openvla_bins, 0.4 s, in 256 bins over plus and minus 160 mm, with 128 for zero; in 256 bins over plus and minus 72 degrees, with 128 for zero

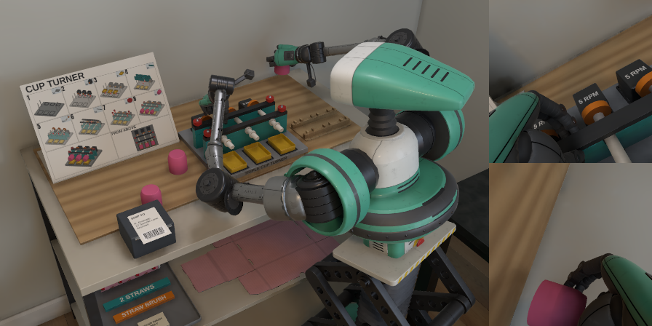R 140 -379 2078, -4 -9 100, -100 1 -4, 50, tips 15 11 125, 23 76 125, 6 76 125, -10 42 57, -22 42 52. L -70 -143 1771, 19 71 67, 52 51 -69, 13, tips 15 -33 124, 24 -61 125, 7 -61 125, -10 -43 56, -22 -42 51. Base. Camera 1064, -1 -80 -61

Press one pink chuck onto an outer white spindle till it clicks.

138 167 58 107 153 153 94 128 128 128 128 128 128 128 128 128 128 128 128 128 129 127 128 128 128 128 128 128 0 128 128 128 128 128 128 128 128 128 128 128 128 128 128 128 128 128 128
